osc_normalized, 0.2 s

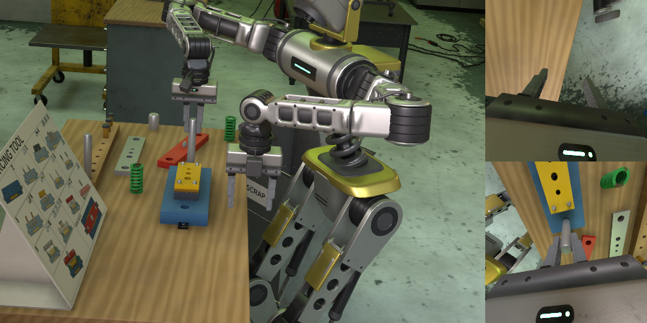R 336 -134 153, 0 0 -100, 90 -43 0, 20. L 380 280 142, 0 0 -100, -90 44 0, 68. Base. Camera 1075 1547 833, -43 -82 -38, -90 44 7

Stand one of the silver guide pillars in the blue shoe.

[-0.001, 0.006, -0.026, 0.000, 0.000, 0.000, 0.82, 0.000, 0.000, 0.000, 0.000, 0.000, 0.000, -0.24, 0.000, 0.000, 0.000]
